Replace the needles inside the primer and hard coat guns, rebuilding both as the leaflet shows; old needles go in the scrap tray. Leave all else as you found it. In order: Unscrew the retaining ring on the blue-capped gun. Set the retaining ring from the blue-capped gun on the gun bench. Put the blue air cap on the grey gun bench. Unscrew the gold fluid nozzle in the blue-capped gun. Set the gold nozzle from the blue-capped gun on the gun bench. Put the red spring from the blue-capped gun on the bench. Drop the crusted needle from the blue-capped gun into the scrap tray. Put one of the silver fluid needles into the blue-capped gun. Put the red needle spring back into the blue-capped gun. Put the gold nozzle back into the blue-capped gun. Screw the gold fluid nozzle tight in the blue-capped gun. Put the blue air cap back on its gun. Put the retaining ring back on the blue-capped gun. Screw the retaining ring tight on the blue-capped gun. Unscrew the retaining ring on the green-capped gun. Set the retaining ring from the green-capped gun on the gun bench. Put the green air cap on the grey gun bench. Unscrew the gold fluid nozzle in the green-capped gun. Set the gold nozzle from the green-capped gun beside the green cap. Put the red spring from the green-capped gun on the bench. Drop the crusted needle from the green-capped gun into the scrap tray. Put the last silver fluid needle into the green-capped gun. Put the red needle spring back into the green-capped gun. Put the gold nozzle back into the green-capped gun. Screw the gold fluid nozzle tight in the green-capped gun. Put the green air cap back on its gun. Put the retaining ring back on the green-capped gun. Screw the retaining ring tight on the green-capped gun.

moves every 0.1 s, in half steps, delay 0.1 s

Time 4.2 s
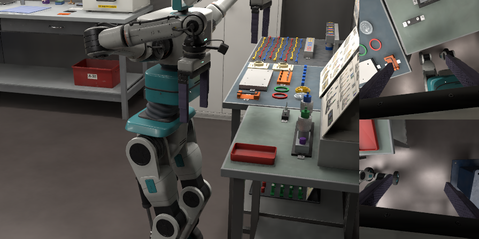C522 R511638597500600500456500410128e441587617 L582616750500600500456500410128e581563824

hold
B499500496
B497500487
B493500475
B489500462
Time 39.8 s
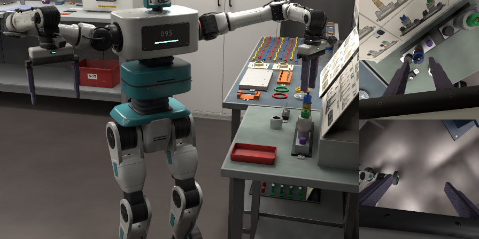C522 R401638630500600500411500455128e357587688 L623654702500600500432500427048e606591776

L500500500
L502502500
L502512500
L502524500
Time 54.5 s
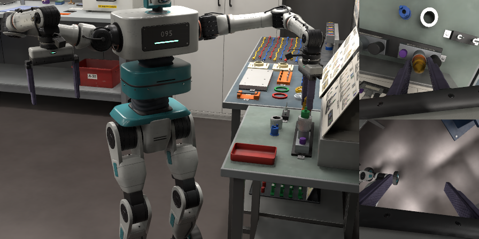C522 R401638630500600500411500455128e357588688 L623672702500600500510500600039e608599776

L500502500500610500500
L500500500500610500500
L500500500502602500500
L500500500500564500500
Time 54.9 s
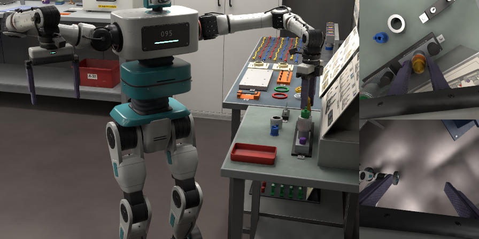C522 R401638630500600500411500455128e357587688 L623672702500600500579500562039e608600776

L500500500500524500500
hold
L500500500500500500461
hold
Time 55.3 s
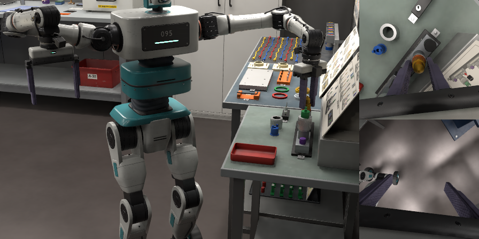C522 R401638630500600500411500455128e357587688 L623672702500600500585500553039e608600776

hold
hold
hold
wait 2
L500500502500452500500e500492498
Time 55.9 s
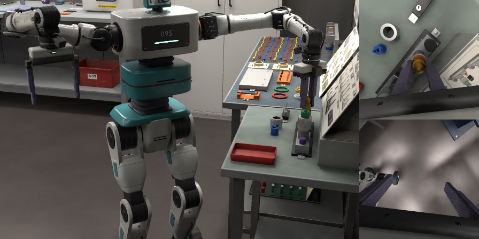C522 R401638630500600500411500455128e357587688 L623672702500600500585500553029e608600776

L500500502500406500500
L500500500500390500500
L500500500500390500500e500496498
L500500500500390500500
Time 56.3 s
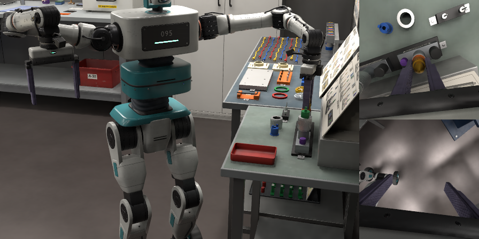C522 R401638630500600500411500455128e357587688 L623672702500600500525500597029e608599776

L500500500500390500500
L500500500500390500500e500498498
L500500500500390500500
L500500500498388500500e500496500
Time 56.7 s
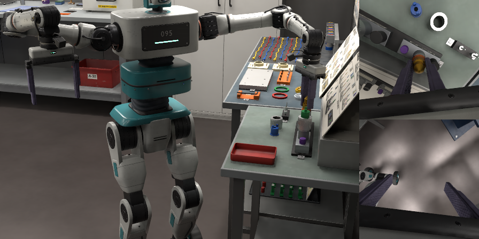C522 R401638630500600500411500455128e357588688 L623672703500600500445500584029e608599776

L500500500498388500500
L501500498500390500500
L501500498500390500500e499494496
L501500498500390500500
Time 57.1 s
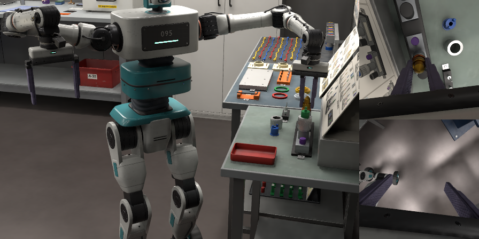C522 R401638630500600500411500455128e357587688 L623672703500600500401500515029e608598776

L501500498500390500500
L502500500500388498500e500496498
L502500500500388498500
L502500500500390498500
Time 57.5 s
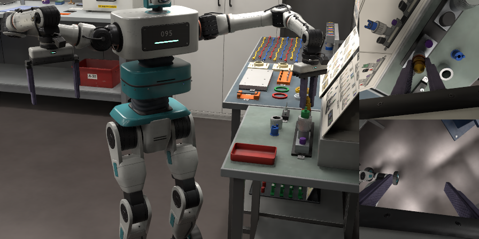C522 R401638630500600500411500455128e357588688 L623672703500600500423500436029e608597776

L504500499500390498500e500496498
L504500499500390498500
L504500499500388498500
L504500499500388500500e498490500
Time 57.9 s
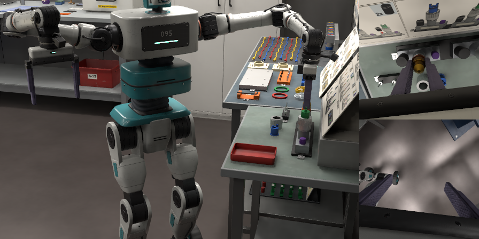C522 R401638630500600500411500455128e357588688 L623672702500600500495500400029e608597775

L504500499500390500500
L504500499500390498500
L504500501500388498500
L502500501500388500500e499494502
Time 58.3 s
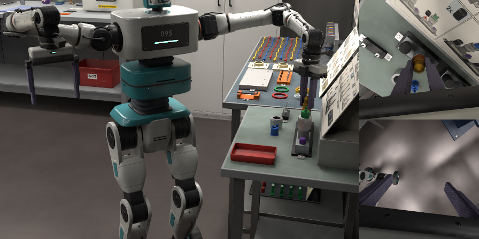C522 R401638630500600500411500455128e357587688 L623672702500600500571500429029e607596775

L502500501500398500510
L502500501500436500500
hold
L502500501500496498500
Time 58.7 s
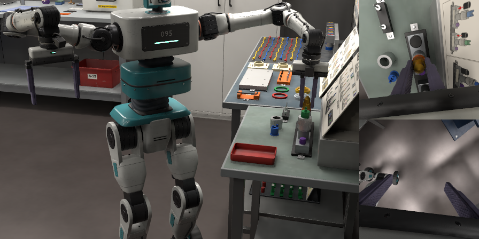C522 R401638630500600500411500455128e357588688 L623672702500600500596500472030e607595775

hold
hold
L500500500500508502500
L500500500500548502500
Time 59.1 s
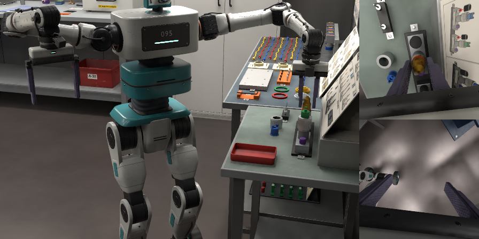C522 R401638630500600500411500455128e357588688 L623672702500600500595500470039e607595775

L500500500500588500500
L498500500500606500500e500500500
L500500500500610500500
L500500498500612500500
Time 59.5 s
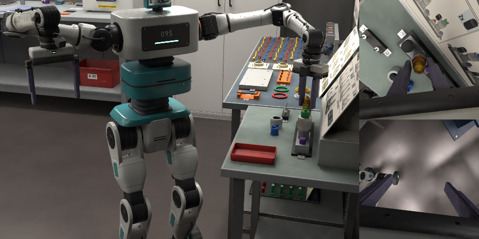C522 R401638630500600500411500455128e357588688 L623672702500600500550500414039e607596776

L500502500500610500500e500500500
L500500500500610500500
L500498500500612498500
L500500502501610498500
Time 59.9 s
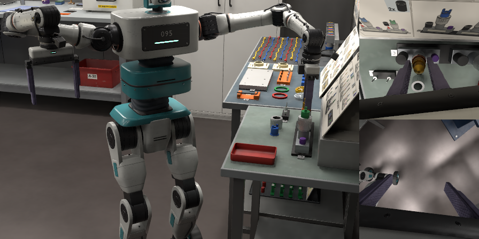C522 R401638630500600500411500455128e357588688 L623672702500600499469500405039e608597776

L500500500502610500500e500500498
L500500500502610500500
L500500500500610500500
L500502500500610500500e500502502
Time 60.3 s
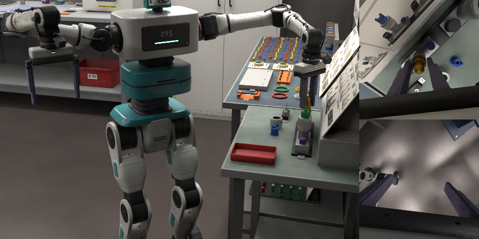C522 R401638630500600500411500455128e357588688 L623672702500600500409500459039e608598776

L500500500500610500500
L500500500502612500500
L500500500502612500500e500500498
L500500498500610500500
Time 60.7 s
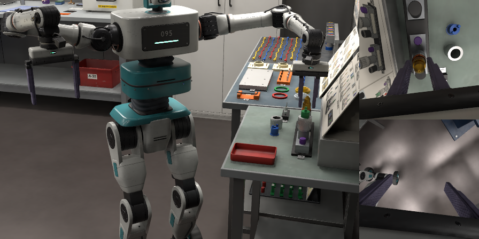C522 R401638630500600500411500455128e357588688 L623672703500600500409500540039e608598776

L500498500500610500500
L500500502500610500500e500502502
L502500500500610500500
L500500498500610498500
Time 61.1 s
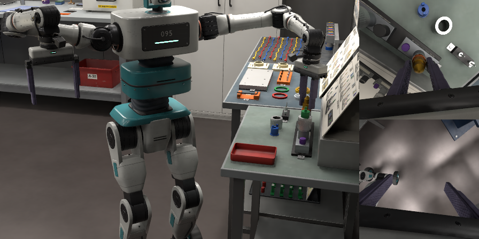C522 R401638630500600500411500455128e357587688 L623672702500600500468500595039e608599776

L500502500500610498500e500498500
L500500502500610500500
L500498500500610500500
L500500500500610500500
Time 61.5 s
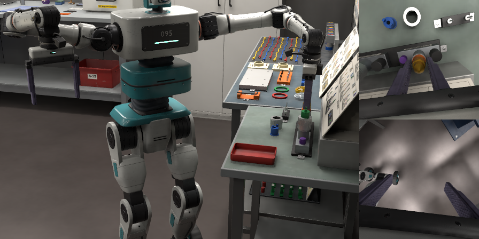C522 R401638630500600500411500455128e357588688 L623672702501600500549500587039e608599776

L500502500500604500500
L500500500500564500500e500494498
L500500500500522500500
L500498500500504500500
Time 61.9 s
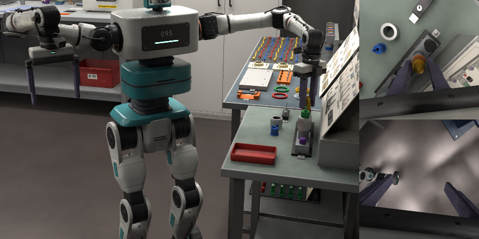C522 R401638630500600500411500455128e357588688 L623672702500600500585500553039e608599776

L500500500500500500461
hold
hold
hold
hold
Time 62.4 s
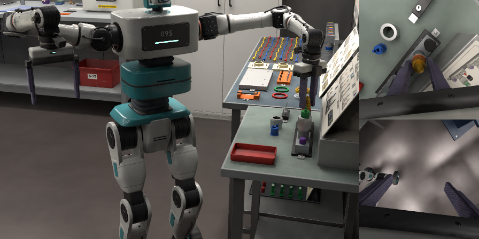C522 R401638630500600500411500455128e357588688 L623672702500600500585500553029e608599776

hold
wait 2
L500500500500454500500
L500500500500406500500
L500500500500390500500
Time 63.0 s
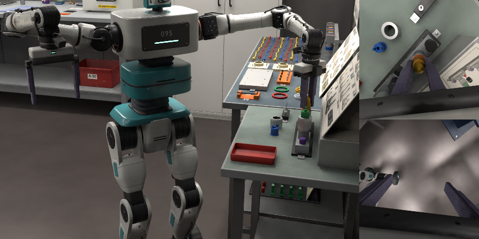C522 R401638630500600500411500455128e357588688 L623672702500600500570500572029e608599776

L500500500500390500500e500496498
L500500500500390500500
L500500500500390500500
L500500500498390500500e500498500
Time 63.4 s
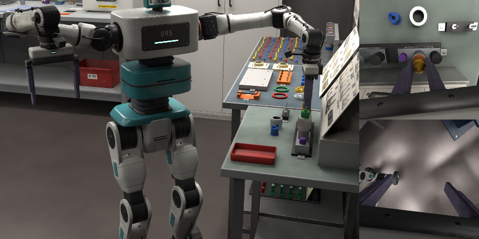C522 R401638630500600500411500455128e357588688 L623672702501600500494500600029e608599776

L500500500498390500500
L500500500498388500500
L502502500498388500500e500492498
L502502500500390500500
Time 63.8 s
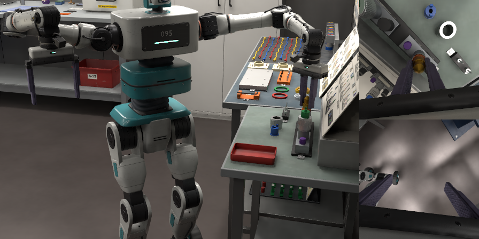C522 R401638630500600500411500455128e357587688 L623672703500600500422500562029e608598776

L502500500500390500500
L502502500500390500500
L502502500500390500500
L502502500500388500500e499492496
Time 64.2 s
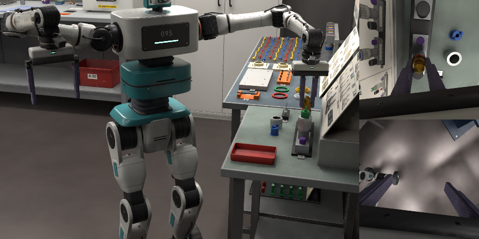C522 R401638630500600500411500455128e357588688 L623672703500600500401500484029e608598776

L502502500500388500500
L502502500500390500500
L502502500500390500500
L502502500500388500500e499494502
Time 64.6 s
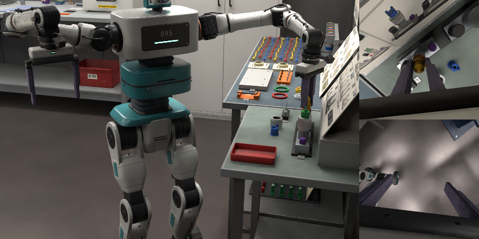C522 R401638630500600500411500455128e357588688 L623672703500600500446500416029e608597776

L502502500500388500500
L502502500500390500500
L502502500500390500500e499496502
L502502500500390498500
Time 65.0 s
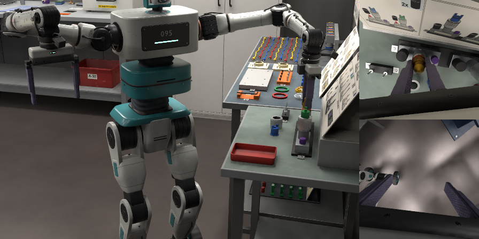C522 R401638630500600500411500455128e357588688 L623672702500600500526500403029e607596775

L502502500500388498500
L502502500498388500500e499496504
L502502501498398500510
L502502501500436500500
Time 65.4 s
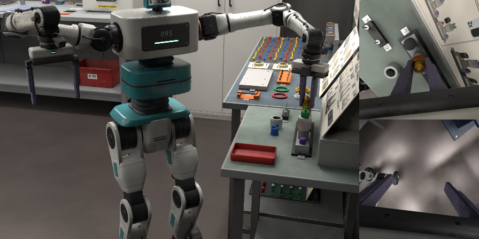C522 R401638630500600500411500455128e357588688 L623672702500600500589500454029e607595775

hold
hold
L500498498500508498500
L500498498500546498500
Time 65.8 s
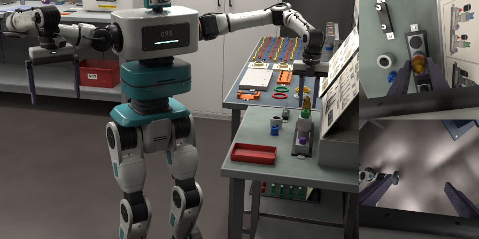C522 R401638630500600500411500455128e357588688 L623672703500600500596500471039e607595775

L500500500500588500500
L500502502500608500500e500500502
L500500500500610500500
L500498498500610500500
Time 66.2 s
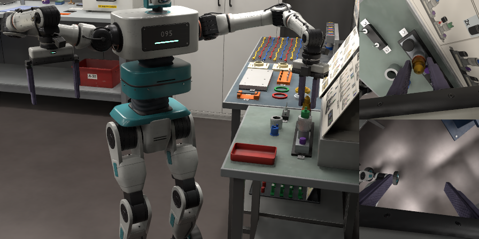C522 R401638630500600500411500455128e357587688 L623672703501600500559499419039e607596776

L500500500502610500500
L500500500502610500500e500500498
L500500500500610500500
L500500500500610500500
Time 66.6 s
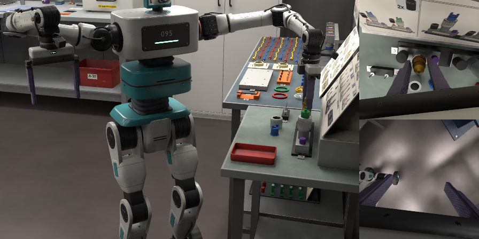C522 R401638630500600500411500455128e357588688 L623672702500600500480500402039e607597776

L500502502502612500500e500500500
L500500500502612500500
L500498498500610500500
L500500500500610500500e500504502
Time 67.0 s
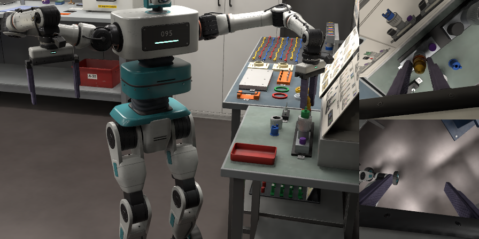C522 R401638630500600500411500455128e357588688 L623672702500600500414500450039e608598776

L500502500500610500500
L500500500500610500500
L500500500502610500500e500498498
L500500500500610498500
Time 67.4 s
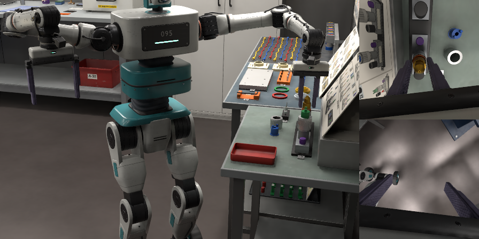C522 R401638630500600500411500455128e357588688 L623672702500600500405500530039e608598776

L500500500500610498500
L500500502500610500500e500500500
L500500500500612500500
L500500498500612500500
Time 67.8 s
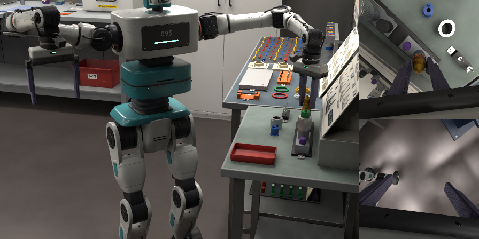C522 R401638630500600500411500455128e357588688 L623672703500600500458500591039e608598776

L500500500502610500500
L502500500500610500500e500500500
L500500500500610500500
L500500500500610500500
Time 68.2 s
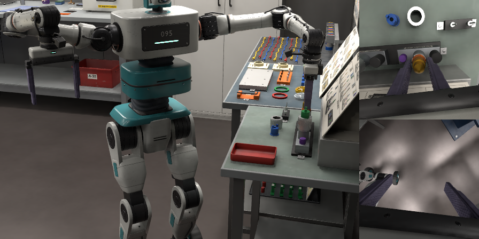C522 R401638630500600500411500455128e357588688 L623672702500600500540500592039e608599776

L498500500500602500500e500500500
L500500500500564500500
hold
L500500500500504500500
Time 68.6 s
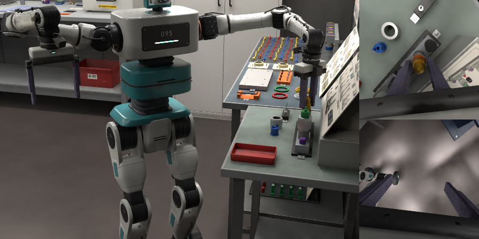C522 R401638630500600500411500455128e357588688 L623672702500600500585500553039e608599776

L500500500500500500461
hold
hold
hold
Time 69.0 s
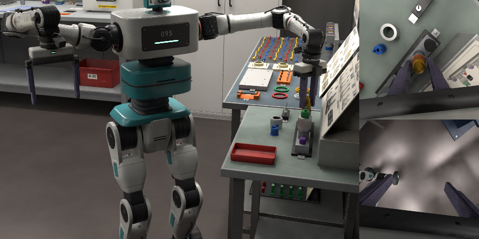C522 R401638630500600500411500455128e357588688 L623672702500600500585500553029e608599776

hold
hold
hold
L500500500500456500500
L500498500500412500500
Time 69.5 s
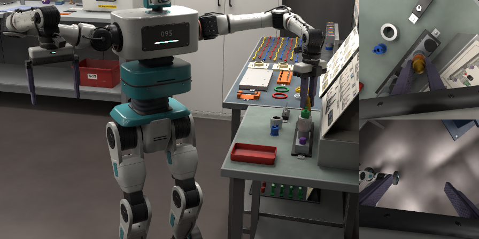C522 R401638630500600500411500455128e357588688 L623672702500600500577500564029e608599776

L500498500500398500500e499494502
L500498500500398500500
L500498500500398500500
L500496500500396500500
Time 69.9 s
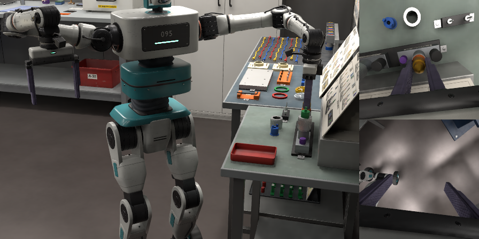C522 R401638630500600500411500455128e357588688 L623672702500600500511500599029e608599776

L500496500500396500500e500492498
L500496500500396498500
L500496500500398498500
L500496500498398500500
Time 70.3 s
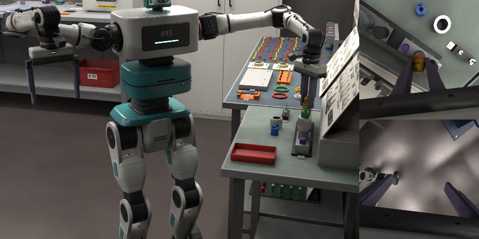C522 R401638630500600500411500455128e357588688 L623672703500600500437500578029e608598776

L502496500498396500500e500494498
L502496500500396500500
L502496500500396500500
L502496500500396498500
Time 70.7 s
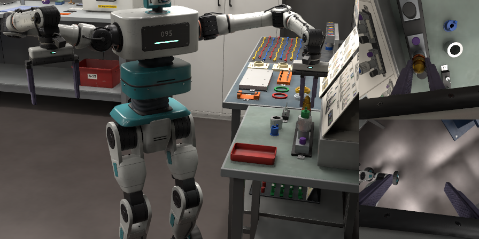C522 R401638630500600500411500455128e357588688 L623672703500600500401500511029e608598776

L502496500500396498500e500494498
L502496500500396500500
L502496500500396500500
L502496500500396498500e498490500
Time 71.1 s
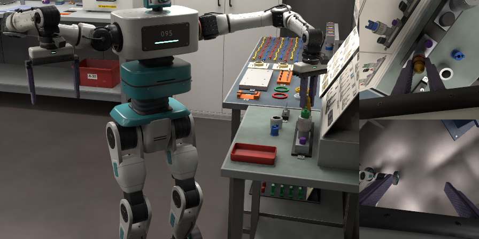C522 R401638630500600500411500455128e357588688 L623672703500600500422500438029e608598776

L502496500500398498500
L502496500500398500500
L502496500500396500500
L502496500500396498500e500494498
